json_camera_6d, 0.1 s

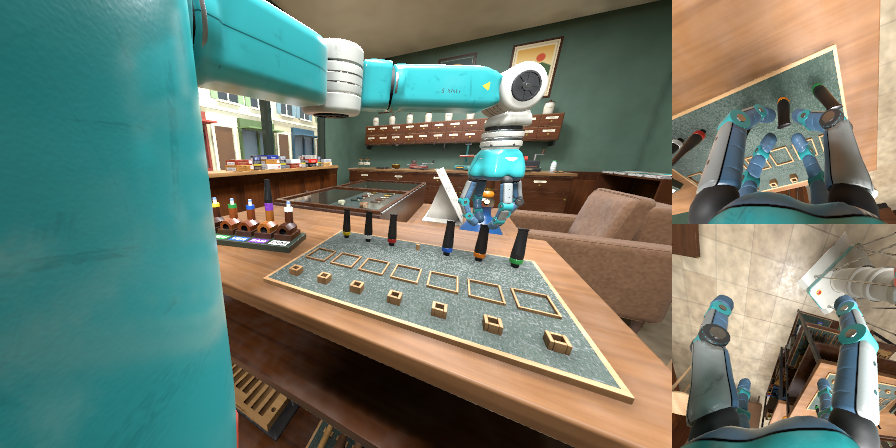R 382 -1 -218, 0 96 29, -53 -25 81, 126, tips 0 -73 123, 72 0 123, 0 72 123, -72 0 123. L 284 -9 423, 1 96 28, 100 2 -9, 29, tips 0 21 123, 21 0 123, 0 -21 123, -21 0 123. Base. Head 58 16. Camera 1065, 0 -96 -28
{"right": {"position": [0.382, -0.001, -0.218], "rotation": [-0.850, 0.147, -0.506, -0.527, -0.246, 0.814], "gripper": 0.126, "thumb": [0.000, -0.073, 0.123], "index": [0.072, 0.000, 0.123], "middle": [0.000, 0.072, 0.123], "ring": [-0.072, 0.000, 0.123]}, "left": {"position": [0.284, -0.009, 0.423], "rotation": [0.090, -0.277, 0.957, 0.996, 0.017, -0.089], "gripper": 0.029, "thumb": [0.000, 0.021, 0.123], "index": [0.021, 0.000, 0.123], "middle": [0.000, -0.021, 0.123], "ring": [-0.021, 0.000, 0.123]}, "base": [0.000, 0.000, 0.000], "head": [1.018, 0.287]}

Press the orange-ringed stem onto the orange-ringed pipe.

{"right": {"position": [0.382, -0.001, -0.218], "rotation": [-0.850, 0.147, -0.506, -0.527, -0.246, 0.814], "gripper": 0.126, "thumb": [0.000, -0.073, 0.123], "index": [0.072, 0.000, 0.123], "middle": [0.000, 0.072, 0.123], "ring": [-0.072, 0.000, 0.123]}, "left": {"position": [0.285, 0.016, 0.431], "rotation": [0.090, -0.277, 0.957, 0.996, 0.017, -0.089], "gripper": 0.029, "thumb": [0.000, 0.021, 0.123], "index": [0.022, 0.000, 0.123], "middle": [0.000, -0.021, 0.123], "ring": [-0.022, 0.000, 0.123]}, "base": [0.000, 0.000, 0.000], "head": [1.017, 0.288]}
